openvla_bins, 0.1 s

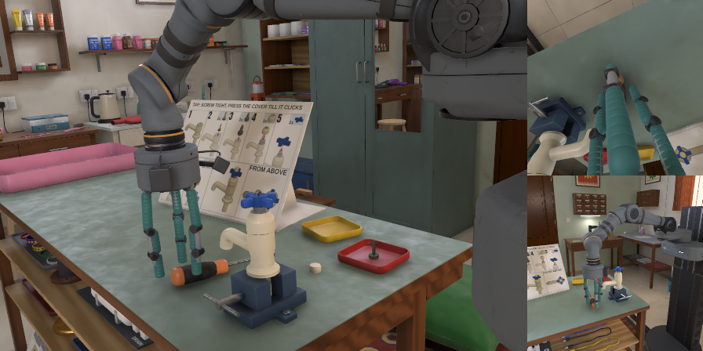R -142 148 800, 7 97 24, -88 -5 47, 54. Base. Camera 365, -6 -97 -24

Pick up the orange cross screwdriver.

128 132 129 128 128 128 108 128 128 128
